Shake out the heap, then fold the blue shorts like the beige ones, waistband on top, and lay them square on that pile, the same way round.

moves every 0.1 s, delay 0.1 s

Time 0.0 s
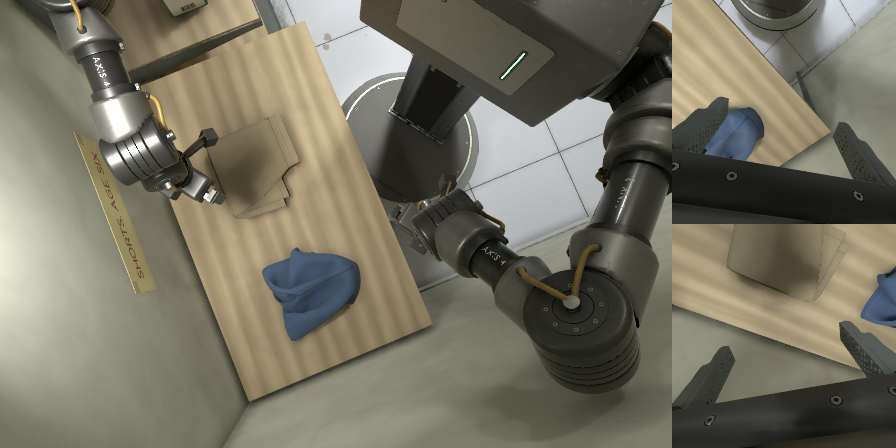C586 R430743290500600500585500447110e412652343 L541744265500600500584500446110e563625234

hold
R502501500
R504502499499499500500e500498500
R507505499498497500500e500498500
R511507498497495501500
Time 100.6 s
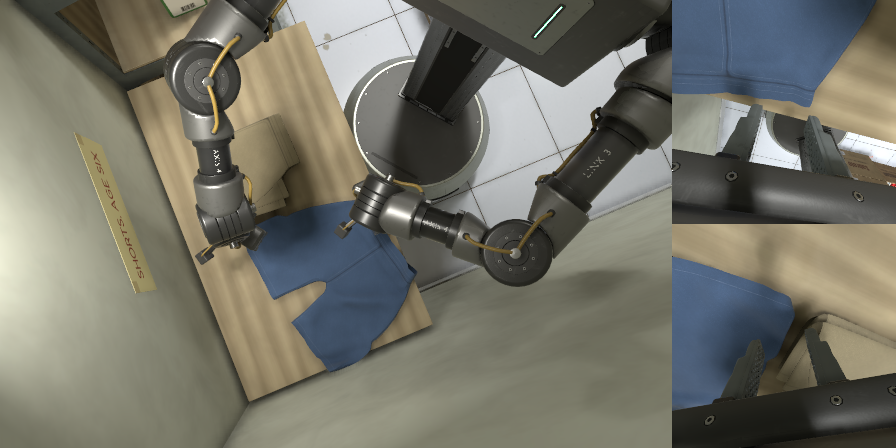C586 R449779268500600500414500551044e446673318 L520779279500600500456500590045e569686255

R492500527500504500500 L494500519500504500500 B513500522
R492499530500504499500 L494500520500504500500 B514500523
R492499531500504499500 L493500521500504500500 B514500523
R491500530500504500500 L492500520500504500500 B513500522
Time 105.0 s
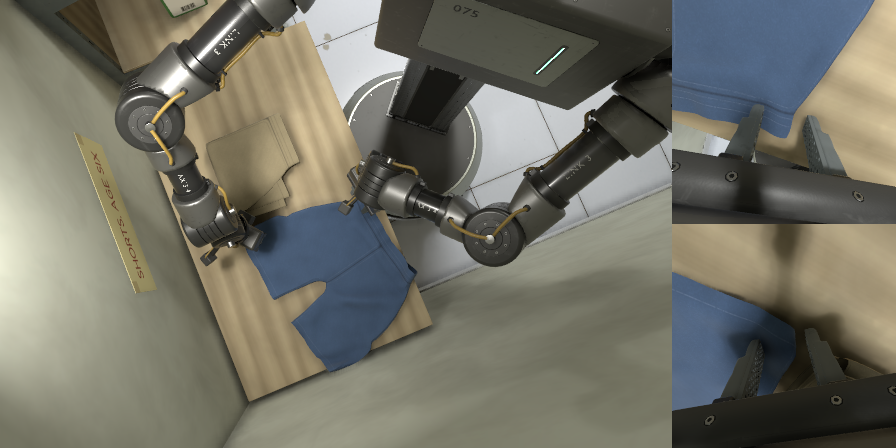C586 R447801267508600496412509546044e428686309 L515801287486598483450507586042e569709264

L500501501
hold
R500500500499500500493 L500500500500500500495
hold
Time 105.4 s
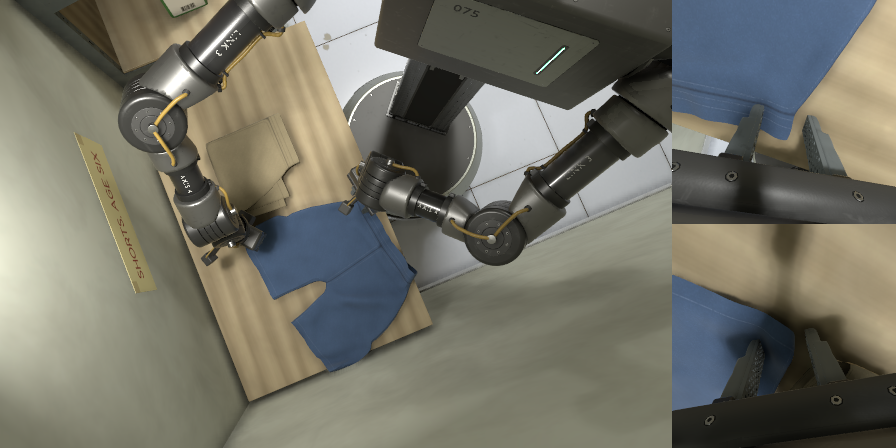C586 R447802267508600496412509546044e428686310 L515802288486598483450507586042e570709264

hold
hold
R500500500501500500495 L500500500500500500494
hold
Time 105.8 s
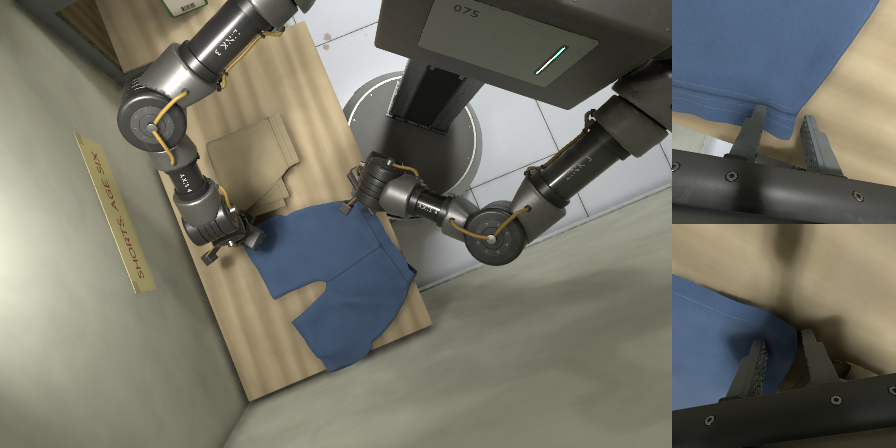C586 R448802267508600495412509546032e428686309 L514802288486598483450507586031e569709264

R501500500500500500492 L500500499500500500493
L501500499
R501500500500500500496 L501500499500500500495
R501500499 L501500499
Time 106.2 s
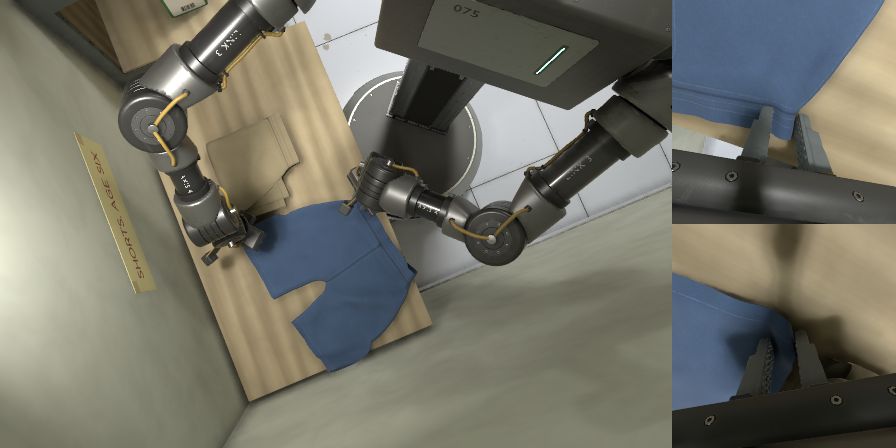C586 R448802267508600496412509546020e429687309 L515802287486598483450507586019e570709264

R502500499500500500494 L501500499500500500495
L501500499
R501500500500500500495 L501501499500500500495
R501500499 L501501499
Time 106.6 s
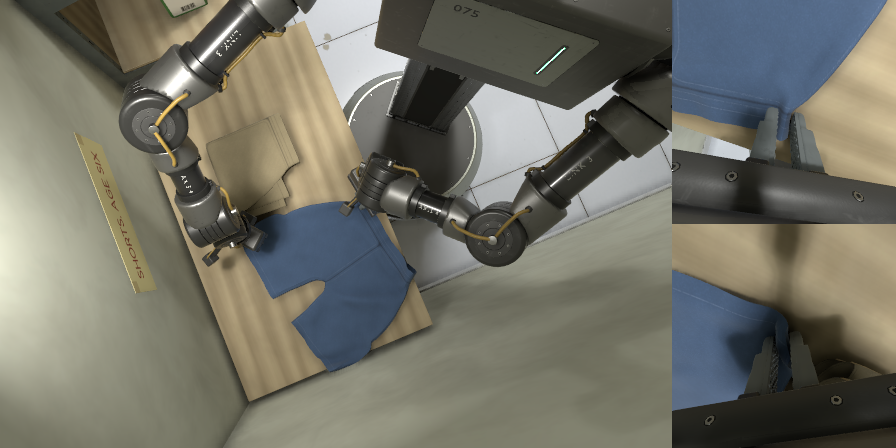C586 R448802266508600496412509546009e429687309 L515802287486598483450507586009e570709264

R501500499500500500497 L501500499500500500497
L501500498
R501501500
L501501499
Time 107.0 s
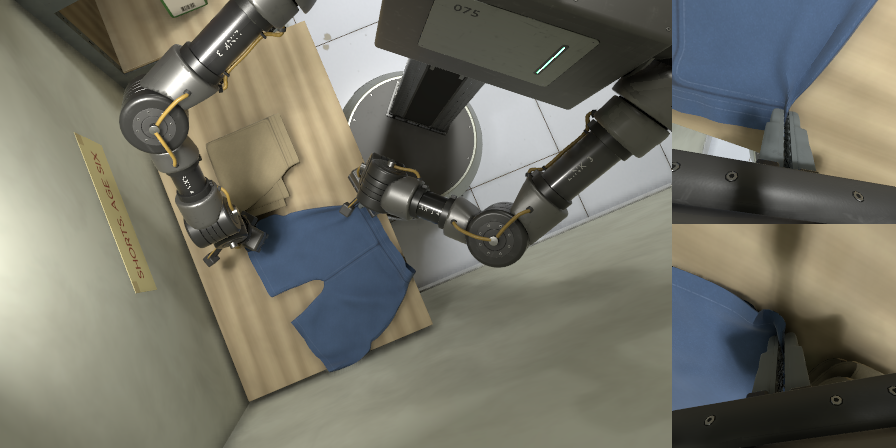C586 R449802266509600496412510546004e429687309 L515802286485598484450507586004e570709263

R501501499 L501501499
R501501499 L501501498
hold
hold
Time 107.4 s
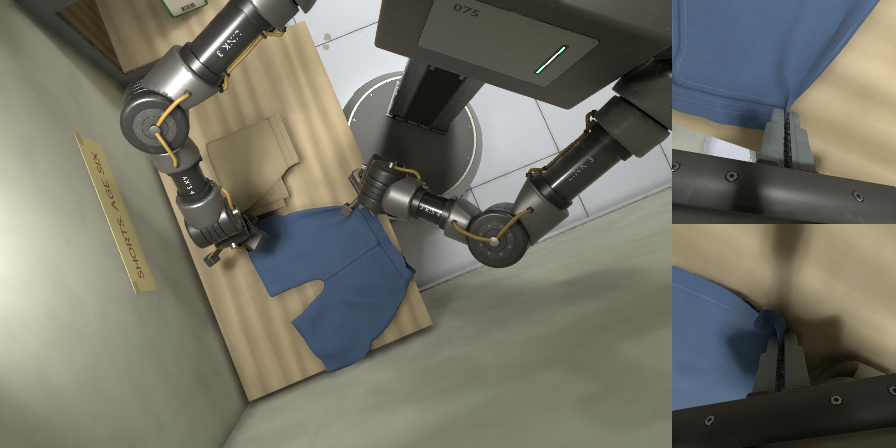C586 R449802266509600496412510546004e429687309 L515802286485598484450507586004e571709263

hold
R501497500500501501500 L500498500501500500500
R501493500 L500495500501500501500
R500488499500502501500 L499491501502500502500
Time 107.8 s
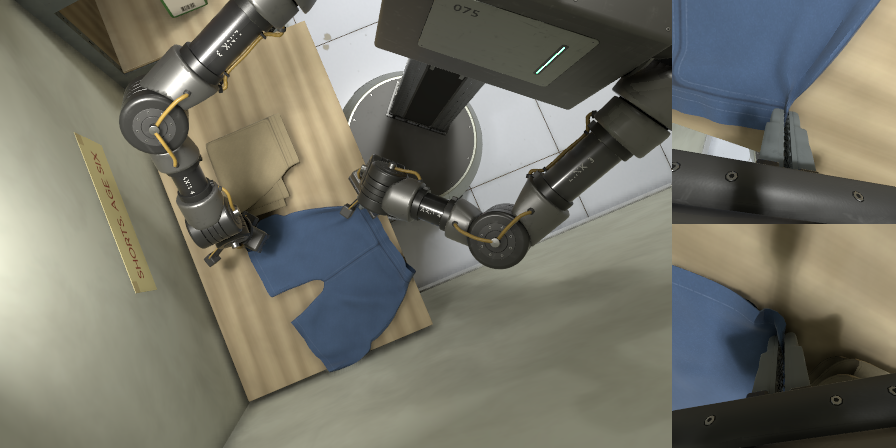C586 R449801266508600496412509547004e429686309 L515801286485598484450506586004e571708262

R501483500501503501500 L498487502504500502500
R500478501501504501500 L498483503504500502500
R500476500501504501500 L498482503504500503500
R500477501501503501500e495482500 L498483503505500503500
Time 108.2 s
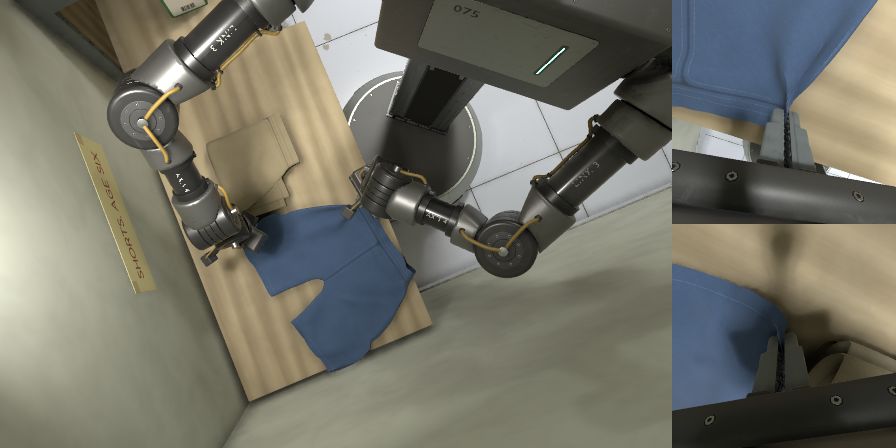C586 R449792266506600496414507551004e426680310 L514794287481598490450499586004e573706258

R501477501501503501500 L498484503505500502500
R501478501501503501500 L499485504504500502500
R500478501501503501500 L498485505504500502500
R500477501501503501500 L497484506504500502500
